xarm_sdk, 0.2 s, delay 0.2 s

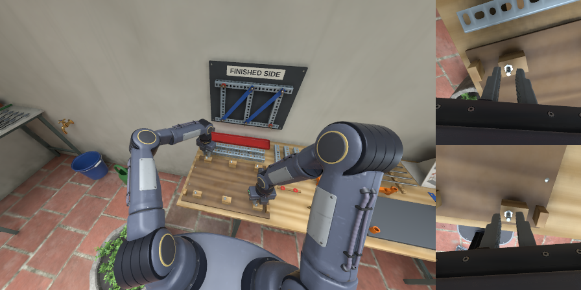R 370 -117 881, 1 0 -100, 23 -97 1, 21. L 610 201 882, 0 0 -100, -34 -94 0, 21. Base. Camera 53 17 1592, 67 14 -73, 20 -98 0
right.set_servo_cartesian([369.6, -116.8, 881.2, 179.7, -0.3, 13.4])
right.set_gripper_position(164)
left.set_servo_cartesian([609.6, 200.7, 882.3, -179.9, 0.3, -20.0])
left.set_gripper_position(163)
base.move(0.0, 0.0, 0.0)

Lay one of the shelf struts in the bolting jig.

right.set_servo_cartesian([375.5, -161.7, 954.8, 180.1, 0.2, 8.7])
right.set_gripper_position(342)
left.set_servo_cartesian([600.6, 153.2, 957.9, -179.9, 0.3, -12.2])
left.set_gripper_position(341)
